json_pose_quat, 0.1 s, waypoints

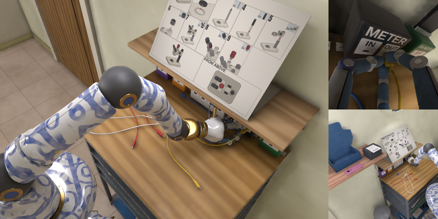R 760 -30 902, 93 -21 -29, -20 -98 8, 8, tips 0 -8 142, 14 4 144, -12 7 144. Camera 259 -422 1655, 30 60 -75, 90 -44 0
{"arm": {"position": [0.760, -0.030, 0.902], "rotation": [0.092, 0.800, -0.056, 0.590], "gripper": 0.008, "thumb": [0.000, -0.008, 0.142], "index": [0.014, 0.004, 0.144], "middle": [-0.012, 0.007, 0.144]}}

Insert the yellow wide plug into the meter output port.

{"arm": {"position": [0.744, -0.023, 0.907], "gripper": 0.005, "thumb": [0.000, -0.006, 0.141], "index": [0.013, 0.003, 0.144], "middle": [-0.010, 0.007, 0.143]}}
